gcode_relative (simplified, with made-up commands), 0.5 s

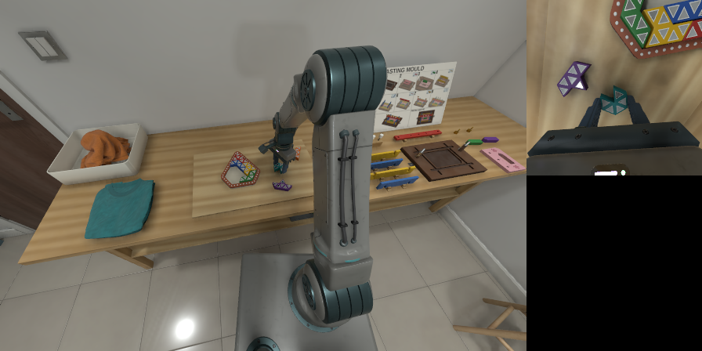R 521 84 44, 0 1 -100, 80 60 1, 47. Camera -1 151 651, 61 1 -79, 1 -100 0

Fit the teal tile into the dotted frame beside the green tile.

G91 G1 X-12.1 Y46.3 Z19.3 A0.0 B0.0 C37.9 S41.7
